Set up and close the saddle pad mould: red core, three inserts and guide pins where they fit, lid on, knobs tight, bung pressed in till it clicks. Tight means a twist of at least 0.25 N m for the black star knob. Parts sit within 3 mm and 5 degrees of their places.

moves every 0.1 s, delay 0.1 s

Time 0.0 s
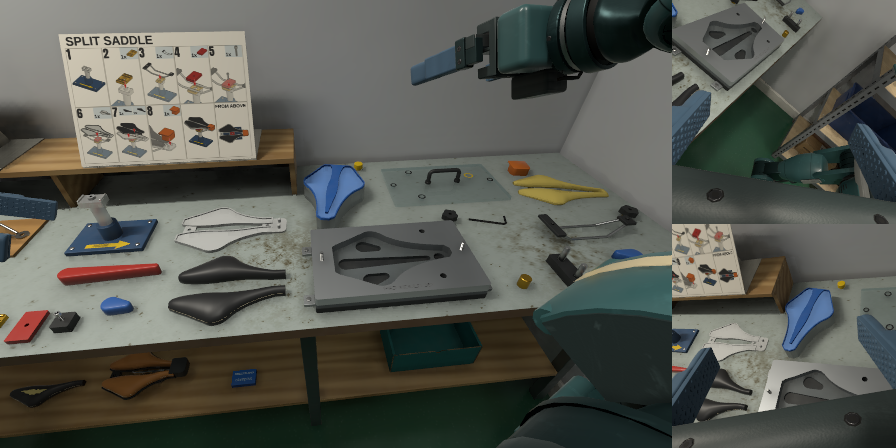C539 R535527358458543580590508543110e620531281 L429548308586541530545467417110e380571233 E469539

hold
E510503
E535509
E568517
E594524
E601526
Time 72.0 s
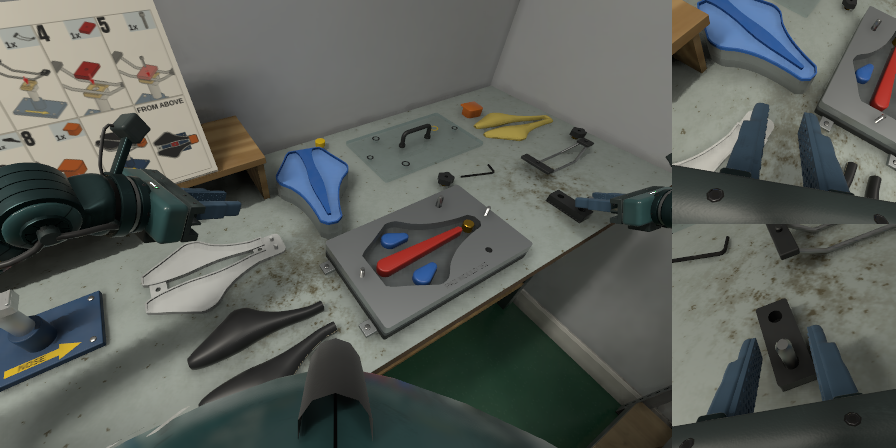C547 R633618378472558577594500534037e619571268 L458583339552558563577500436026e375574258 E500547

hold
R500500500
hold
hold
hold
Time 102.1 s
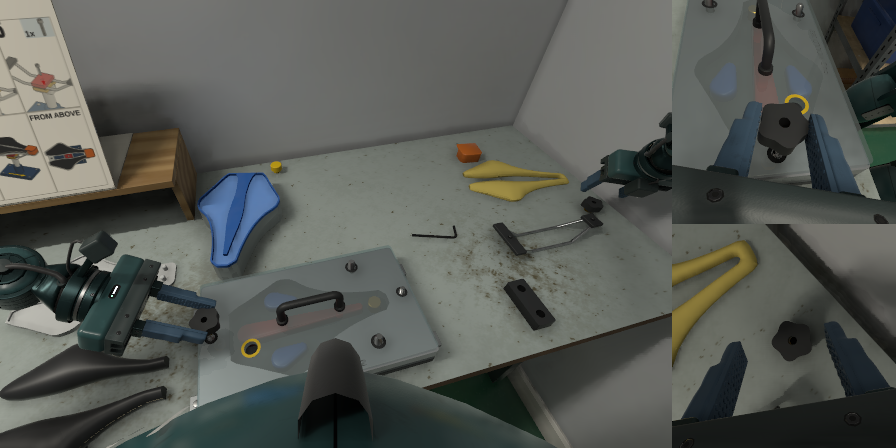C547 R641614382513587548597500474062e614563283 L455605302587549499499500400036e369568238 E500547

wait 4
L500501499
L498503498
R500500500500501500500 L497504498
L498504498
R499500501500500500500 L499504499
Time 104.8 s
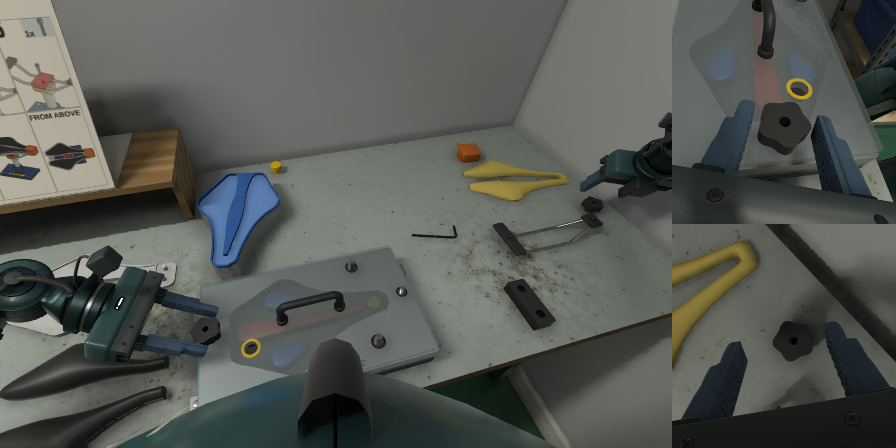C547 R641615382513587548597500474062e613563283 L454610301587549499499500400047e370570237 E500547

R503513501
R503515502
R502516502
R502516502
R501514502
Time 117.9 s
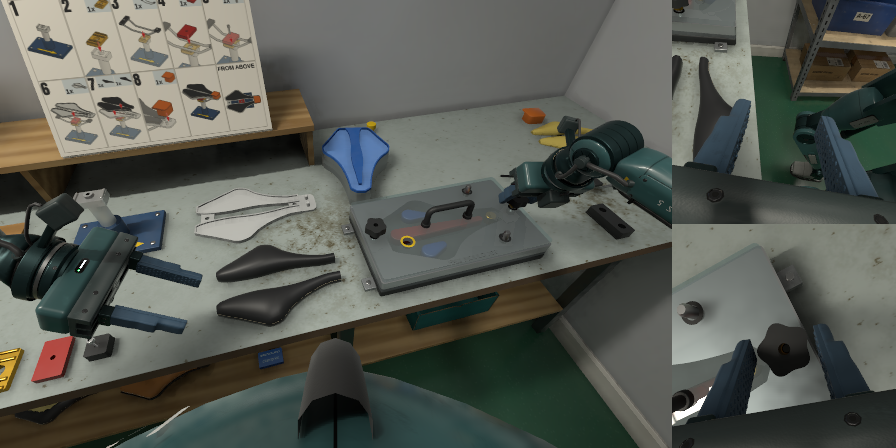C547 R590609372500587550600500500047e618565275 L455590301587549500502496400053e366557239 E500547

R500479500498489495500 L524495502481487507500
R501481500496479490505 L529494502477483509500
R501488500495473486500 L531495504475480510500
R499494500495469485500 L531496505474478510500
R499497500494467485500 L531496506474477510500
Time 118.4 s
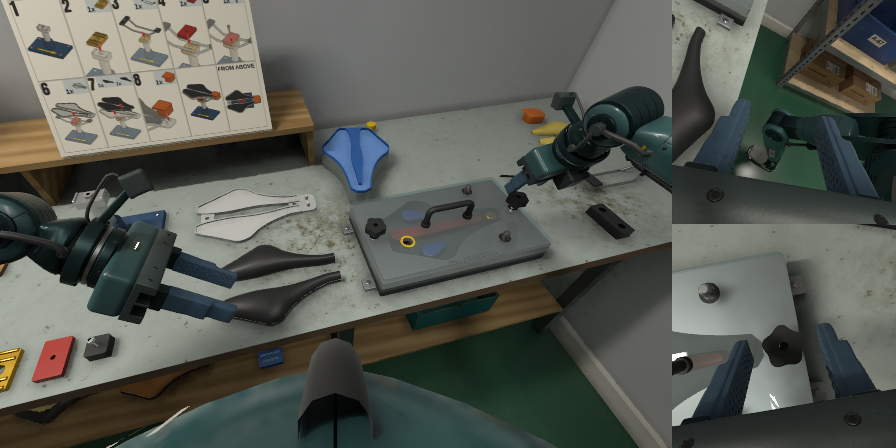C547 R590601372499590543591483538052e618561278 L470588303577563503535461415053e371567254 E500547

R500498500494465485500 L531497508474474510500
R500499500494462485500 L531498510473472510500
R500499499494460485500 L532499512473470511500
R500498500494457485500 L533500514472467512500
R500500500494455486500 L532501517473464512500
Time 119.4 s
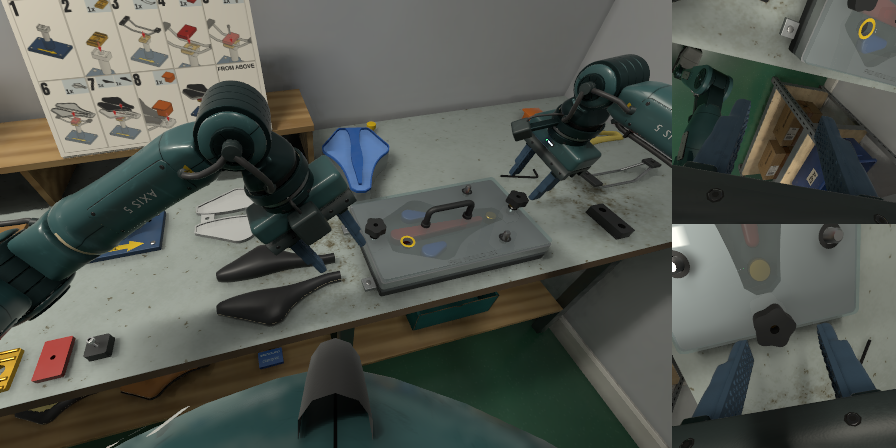C547 R589601371497598517452484586052e611554289 L502588322539592506577464552053e417573302 E500547

R500505499494453493500 L521505531486458511500e540479521
R501506500493454494500 L520506532487459512500e539476518
R501507500494457494500 L519511534488458511500
R500508499495462496500 L518517534490457511500
R500508499495470498500 L516523533492460511500
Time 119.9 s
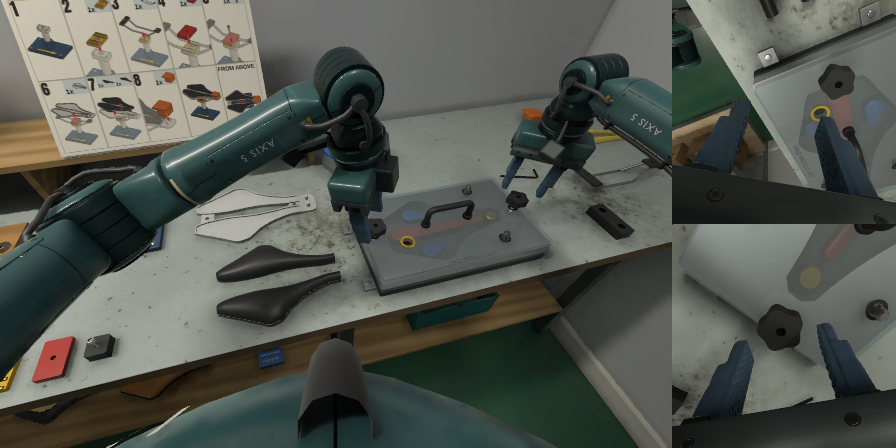C547 R590605371499600504403498525052e605553295 L513593340514599503519495598053e440563310 E500547

R500506500496478499500 L514528531494464510500
R500504500498488499500 L510527525497472507500
L506522519500480505500
R500499500500499500500 L503513511501490502500
L501505504500497500500
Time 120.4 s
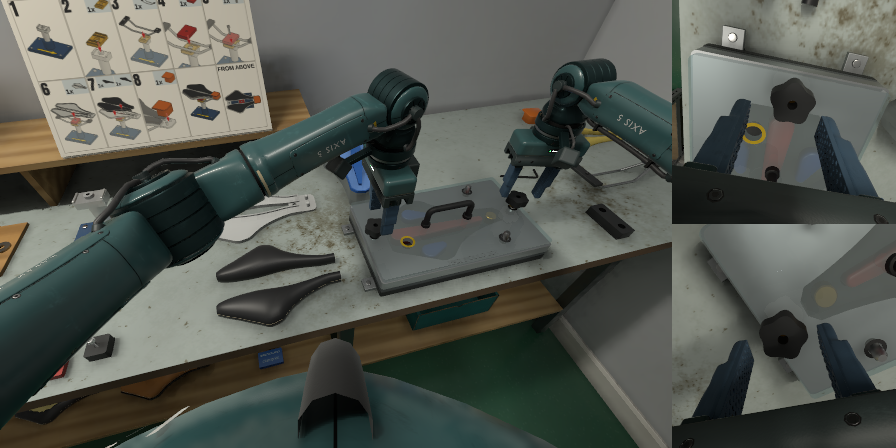C547 R590607371500600500400500504052e603553297 L517605351500600500474500597053e456561310 E500547

hold
hold
R500506500 L498507500
R500511499 L497514501
R500513499 L496517501
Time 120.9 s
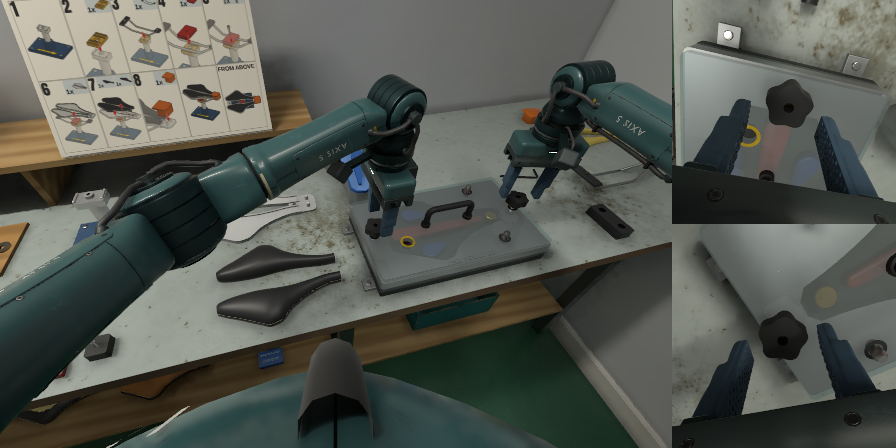C547 R590609370500600500400500504052e603554296 L517608351500600499474501597053e456562309 E500547

R500511500501503500460 L496515501500502500460
R500508500500515500460 L497510500500514500460
R500503500500529500460 L499504500501528500460
R500500500500543500460 L500500500501541500462
R500499500500553500464 L500500500500550500500
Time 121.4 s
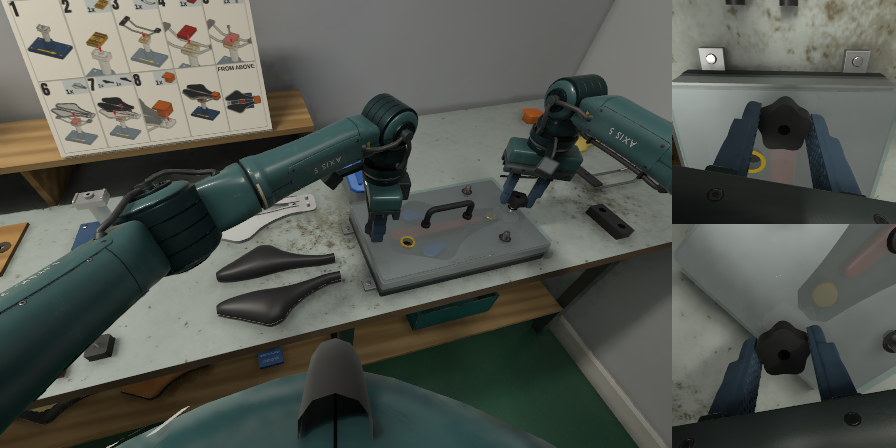C547 R590612370500600500409500542036e603556296 L515613351500600500511500599036e454563309 E500547

R500499500500558500500 L500500500500555500500
R500499500500559500500 L500500500501556501500
R500499500500559500500 L500500500501556501500
R500499500500559500500 L500500500500556500500
R500499500500558500500 L500500500500556500500
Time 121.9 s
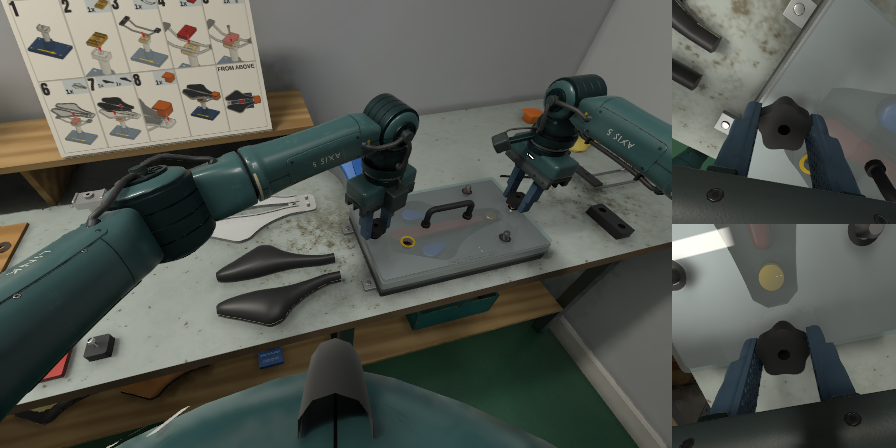C547 R590612370501600500495500600035e602557296 L515613352500600500591500541036e453559311 E500547

R500499500500559500500 L500500500500556500500
R500499500500559500500 L500500500500556500500e500498501
R500499500500559500500 L500500500500557500500
R500499500500559500500 L500500500500556500500
R500499500500559501500 L500500500500556500500
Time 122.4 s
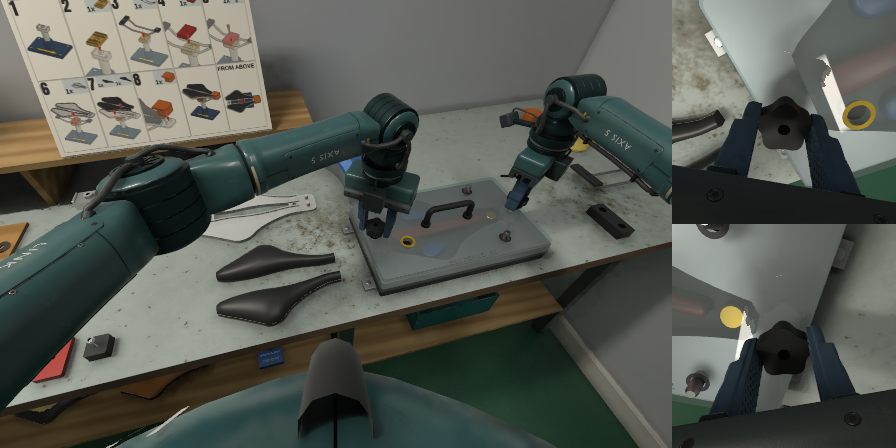C547 R590612370501600500586500551035e602558296 L515612352500600500581500442036e453557311 E500547

R500499500500558501500 L500500500500556500500
R500499500500558501500e497507500 L500500500500556500500
R500499500500559501500 L499500500500556500500
R500499500500559501500 L499500500501556500500
R500499500500559501500 L500500500501556500500
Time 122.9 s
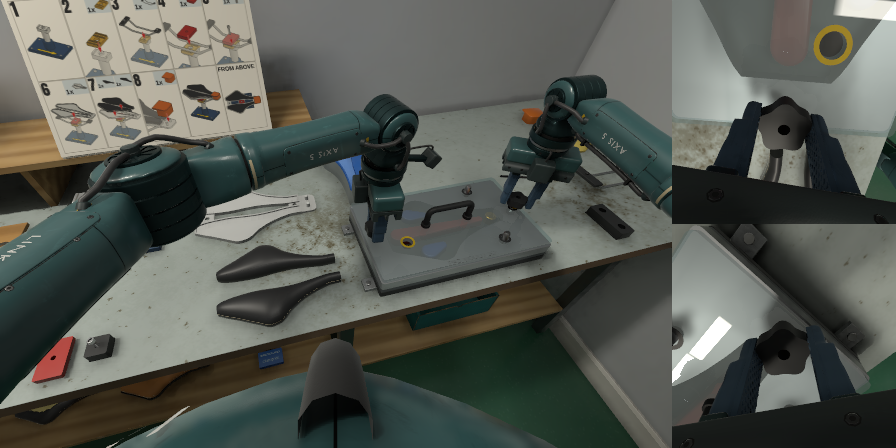C547 R590613370500600499585500447035e600561296 L515613351500600500491500400036e452555312 E500547

R500499500500559501500 L500500500500556500500
R500499500500559500500 L500500500500556500500
R500499500500559500500 L499500500501556500500
R500499500500558500500 L499500500501556500500
R500499500500558500500 L500500500501556500500
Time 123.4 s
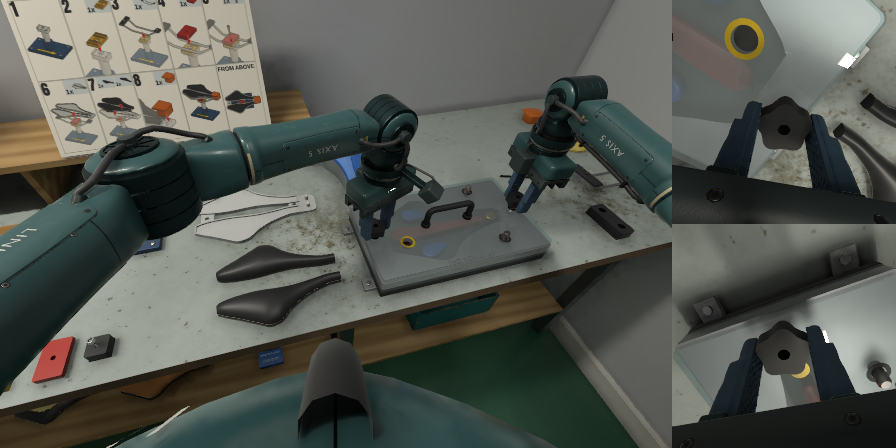C547 R590613370500600500493500400035e600564296 L515613351500600500410500457036e452552312 E500547

R500499500500559500500 L500500500501556500500e499501500
R500499500500558500500 L500501500500554500500
R500499500500549500500 L500500500500547500500
R500499500500535500511 L500500500500534500511
R500499500500507500500 L499500500500507500500
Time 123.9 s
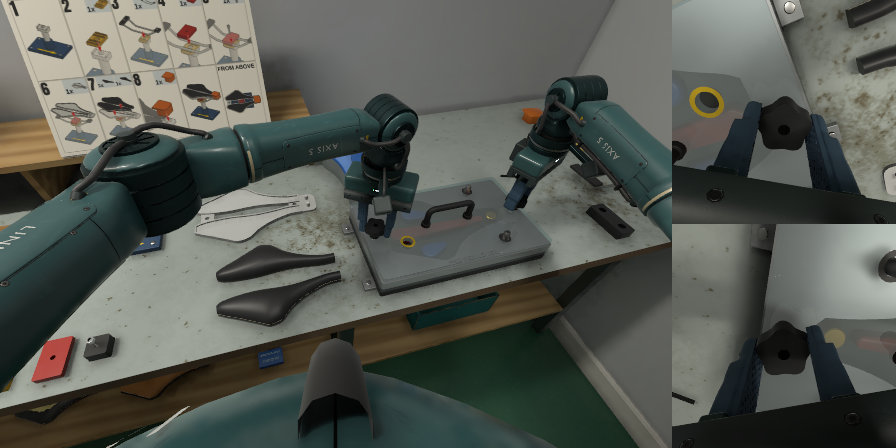C547 R590612370500600500416500446039e599566296 L516613352500600500410500543039e452552312 E500547

R500499500500479500500 L500500500500479500500
R500500500500458500500 L500500500500459500500
R500501500500446500500 L500500500500449500500
R500501500500442500500 L500500500500445500500
R500500500500441500500 L500500500500444500500
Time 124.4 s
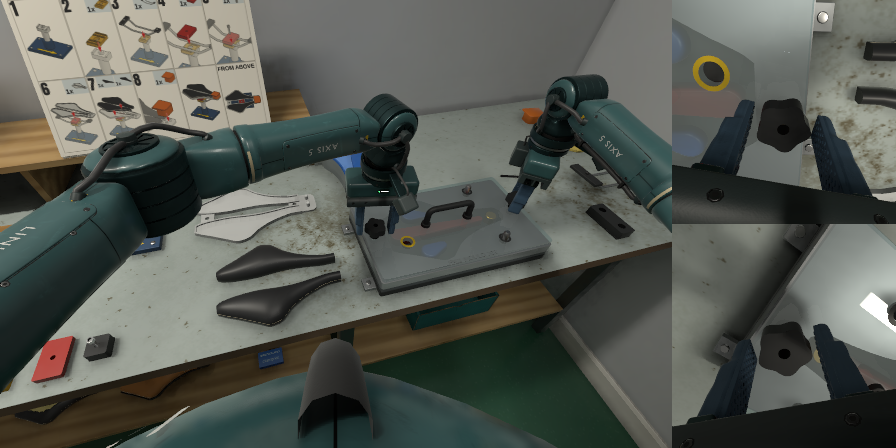C547 R590612370500600500474500403046e600563296 L515613352500600500404500474047e452552312 E500547

R500500500500441500500 L500500500500444500500
R500500499500441500500 L500500500500444500500
R500500500500441500500 L501500500500444500500
R500500500501442500500 L501500500501444500500e500507498
R500500500501442500500 L500500500501444500500
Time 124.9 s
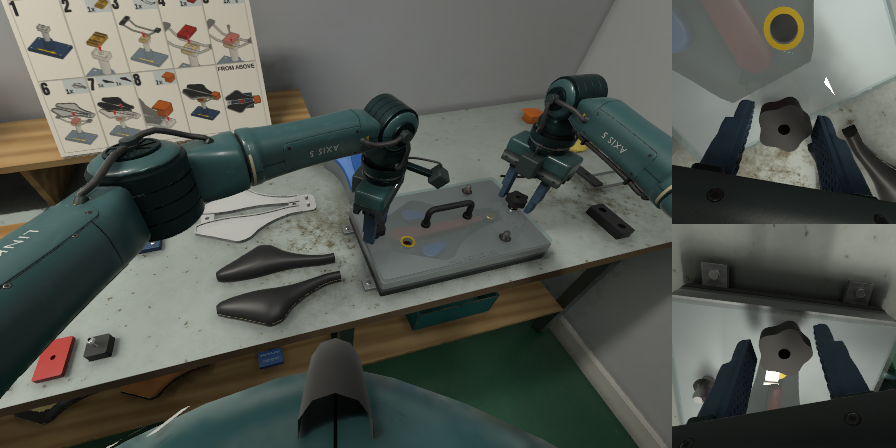C547 R590612370500600500574500433046e601561296 L516613352500600500474500403047e452554312 E500547

R500500500500441500500 L500500500500444499500
R500500500500441500500 L500500500500444499500
R500500500500441500500 L499500500500444500500
R500500500500441500500e500500500 L500500500500444500500
R500500500500441500500 L500500500500444500500
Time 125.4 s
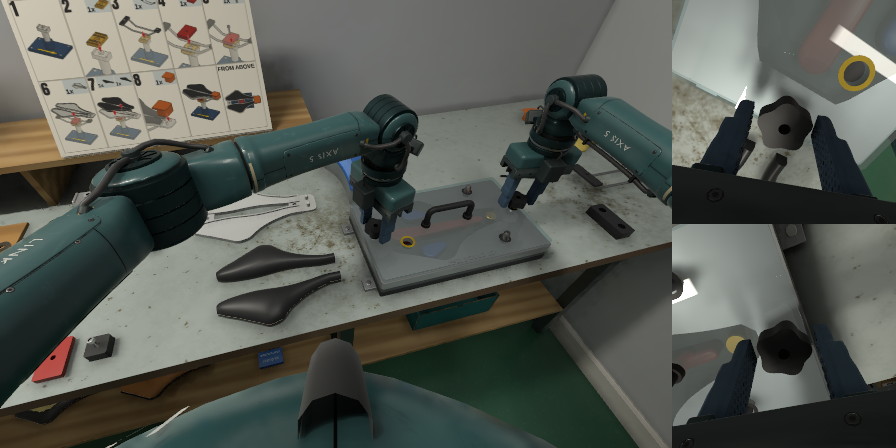C547 R590612370500600499594500535046e601559296 L515613352500600500570500429047e452557312 E500547

R499500500500441500500 L500500500500444500500
R500499500500442500500 L500500500500444500500
R500500500500442500500 L500500500500444500500
R500501500500442500500 L500500500500444500500
R500500500500441500500 L501500500500444500500
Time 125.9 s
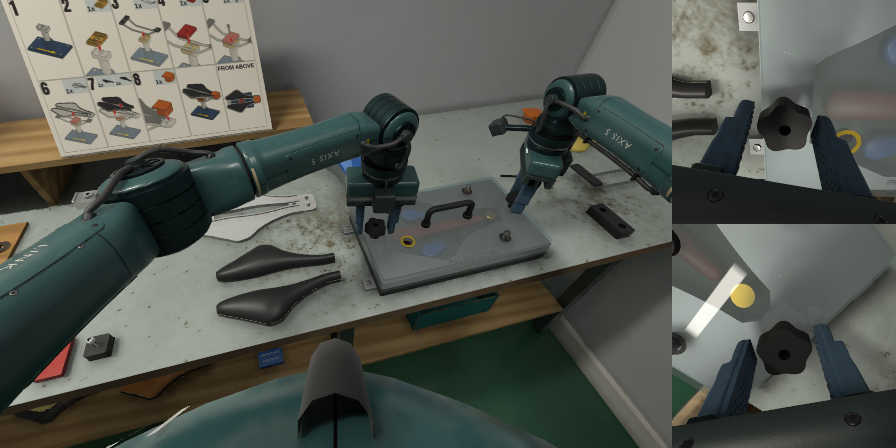C547 R590612370501600500513500599046e602557296 L515612352500600500597500525047e453559311 E500547

R500500500500441500500 L501500500500444499500e502509497
R500500500500442500500 L500500500500444499500
R500500500500442500500 L499500500500444500500
R500500500500441501500 L500500500500444500500
R500500500500442501500 L500500500500446500500
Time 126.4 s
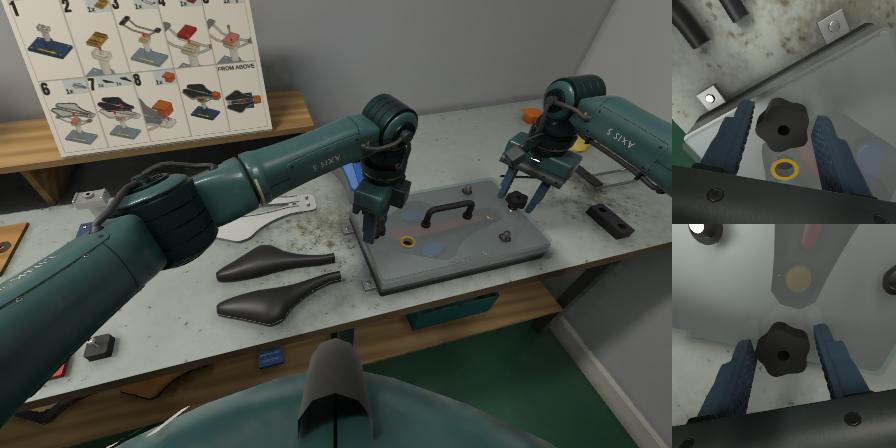C547 R590612370500600500418500557046e603556296 L515613352500600500527500596047e454563310 E500547

R500500500500451500500 L500500500500454500500
R500500500500463500500 L500500500500464500500
R500500500500479500500 L500500500500480500500
L500500500500493500500
R500500500500499500500
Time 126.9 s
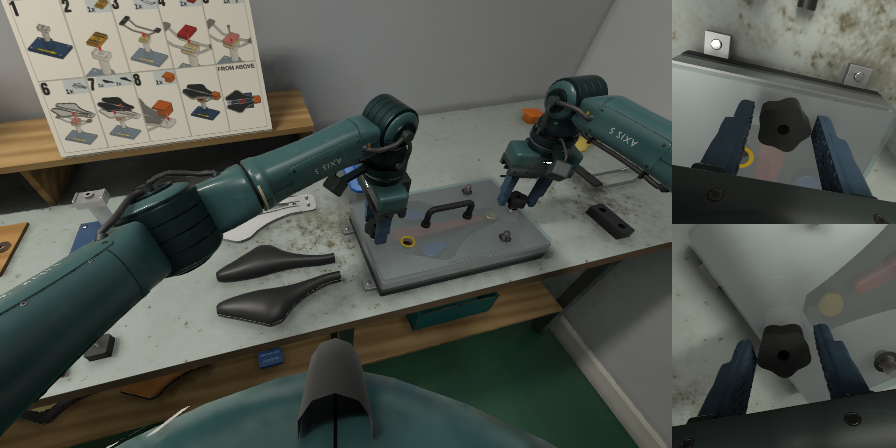C547 R590612370500600500400500504046e603555296 L515613352500600500474500596047e455564309 E500547

hold
R500500500500502500460 L500500500500503500460
R500500500500514500460 L500500500500513500460
R500500500500528500460 L500500500500526500460
R500500500500542500463 L500500500500539500463
